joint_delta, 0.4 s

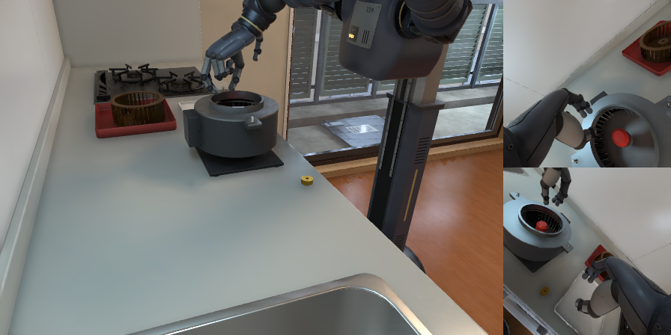R joints 118 50 -108 139 -113 72 -97, 417 -126 205, 0 0 -100, 98 21 0, 40, tips 15 20 125, 24 74 126, 7 74 125, -10 40 66, -22 39 60. L joints 114 39 -112 111 69 -66 78, 557 126 198, -1 -1 -100, -100 1 1, 25, tips 16 -28 123, 23 -69 125, 6 -68 124, -10 -41 58, -22 -40 54. Torso joints 696. Base. Camera 785 979 454, -29 -83 -47, -95 32 2

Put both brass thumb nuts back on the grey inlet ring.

R456450481502433509572501t500499500m500500500r500500500l501500499 L560665457673467448544514t499508501i500495501m500495500r500499506l501502504 B500500500
